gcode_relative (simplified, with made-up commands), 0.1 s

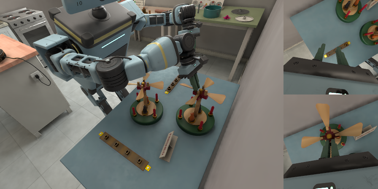R 602 38 233, 43 -5 -90, -13 -99 0, 6. L 453 312 242, 32 -27 -91, -65 -76 0, 36. Base. Camera 740 -487 700, -48 53 -70, 80 59 -10

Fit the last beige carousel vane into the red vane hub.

T1 G91 G1 X2.3 Y0.1 Z9.1 A0.2 B3.7 C-0.1 S0.0
